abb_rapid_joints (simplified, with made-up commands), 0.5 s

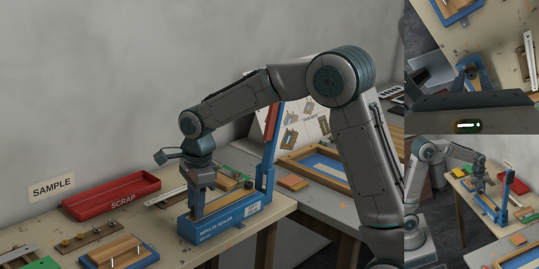R joints -12 21 3 104 -2 55 120, 528 123 81, 1 0 -100, 97 -23 1, 33. Torso joints 383. Camera -312 742 727, 73 -55 -40, -59 -81 3
MoveAbsJ [-12.3,21.3,3.2,103.6,-1.7,54.8,119.7], v10, fine, tool0;
g_MoveTo 33.1;
Set_torso [383.2];

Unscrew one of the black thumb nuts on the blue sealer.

MoveAbsJ [-18.8,21.3,-5.0,103.5,2.3,54.9,168.6], v80, fine, tool0;
